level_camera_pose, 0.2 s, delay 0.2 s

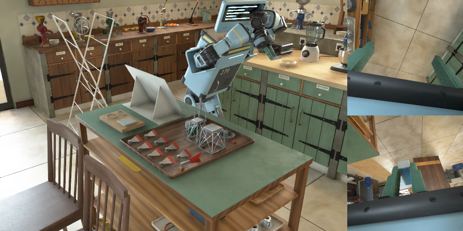R 554 448 1872, 43 76 -49, 78 -5 62, 20. L 529 477 2135, 0 100 0, 71 0 71, 110. Base. Camera 1692, 0 40 92, 100 1 0
R638612718543576451578495562020 L632619784500600500571500571110 B500500500

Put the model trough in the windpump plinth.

R638612718543576451578495562000 B406452425
